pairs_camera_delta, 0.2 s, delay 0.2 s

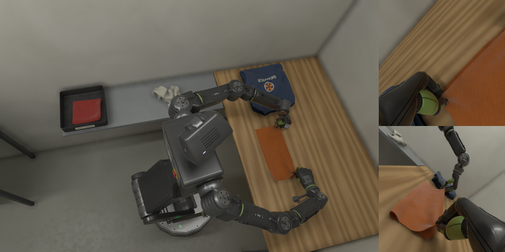R 589 264 1485, -2 1 100, -19 -98 1, 0, tips 13 43 124, 21 50 125, 3 47 125, -12 47 122, -27 49 109. L 531 4 1608, -35 41 84, -94 -12 -33, 0, tips 17 -42 124, 22 -51 126, 5 -47 125, -13 -47 122, -28 -49 109. Base. Camera 1477, 5 -43 -90

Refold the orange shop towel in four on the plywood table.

R: position x=+7 y=+5 z=+14 rotation rx=+0.7 ry=+3.8 rz=-1.3 thumb thumb_x=+7 thumb_y=+33 thumb_z=-19 index index_x=-2 index_y=-21 index_z=-10 middle middle_x=+3 middle_y=-10 middle_z=-6 | L: position x=+7 y=+4 z=+13 rotation rx=+0.1 ry=+2.8 rz=-1.4 thumb thumb_x=+3 thumb_y=-33 thumb_z=-18 index index_x=-3 index_y=+21 index_z=-10 middle middle_x=+0 middle_y=+10 middle_z=-5 ring ring_x=+0 ring_y=-1 ring_z=+0 little little_x=+0 little_y=+0 little_z=+0
